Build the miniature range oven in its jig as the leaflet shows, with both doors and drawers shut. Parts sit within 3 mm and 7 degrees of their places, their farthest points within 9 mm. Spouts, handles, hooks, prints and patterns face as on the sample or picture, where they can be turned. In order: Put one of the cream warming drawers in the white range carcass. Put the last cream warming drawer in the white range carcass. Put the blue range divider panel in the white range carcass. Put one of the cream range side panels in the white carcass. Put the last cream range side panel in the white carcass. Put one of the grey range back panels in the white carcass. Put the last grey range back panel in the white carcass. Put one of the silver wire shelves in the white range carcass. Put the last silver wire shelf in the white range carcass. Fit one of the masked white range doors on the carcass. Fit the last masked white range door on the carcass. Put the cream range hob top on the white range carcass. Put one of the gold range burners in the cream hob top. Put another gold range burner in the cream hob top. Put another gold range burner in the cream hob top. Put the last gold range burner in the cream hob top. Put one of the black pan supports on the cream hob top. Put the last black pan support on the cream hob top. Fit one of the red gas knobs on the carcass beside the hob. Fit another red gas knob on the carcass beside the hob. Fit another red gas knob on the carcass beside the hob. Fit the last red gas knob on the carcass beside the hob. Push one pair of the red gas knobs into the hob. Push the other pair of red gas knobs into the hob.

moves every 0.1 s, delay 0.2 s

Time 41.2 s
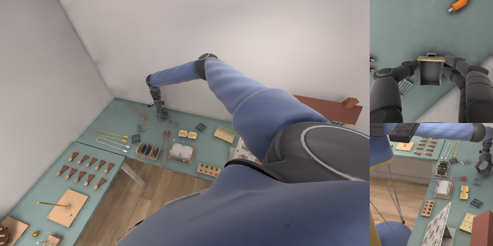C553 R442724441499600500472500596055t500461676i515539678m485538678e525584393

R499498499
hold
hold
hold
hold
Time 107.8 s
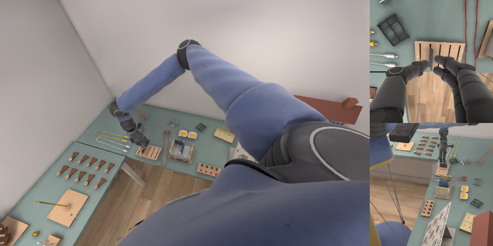C553 R420709358505600500596495471010t500483677i515516679m485516678e503569391

hold
hold
hold
R501499498501500502500
R502498498501500505500
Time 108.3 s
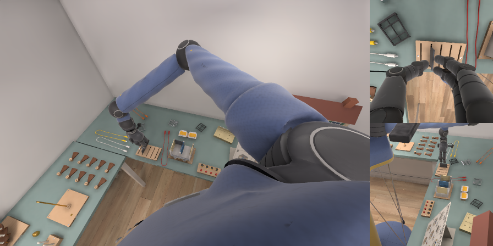C553 R420709359505600500596495472010t500483677i515516679m485516678e502569391

R503498498501500507500
R504499498501500507500
R503499497501500507500
R502498498501500505500
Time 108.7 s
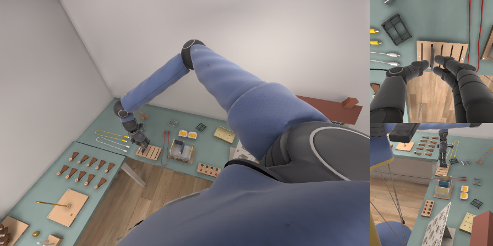C553 R421709358497600501596504472010t500483677i515516679m485516678e510570393

R501498498501500503500
R500499498500500502500
R500499498500500502500
hold
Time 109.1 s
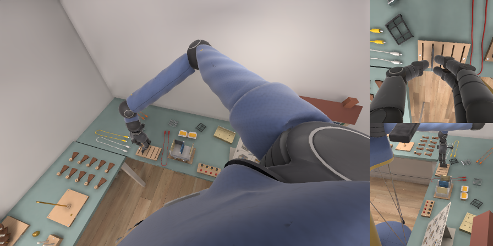C553 R421709358491600503595509472010t500483677i515516679m485516678e514570394

hold
hold
hold
R500500499500500498500
R500502499499500496500
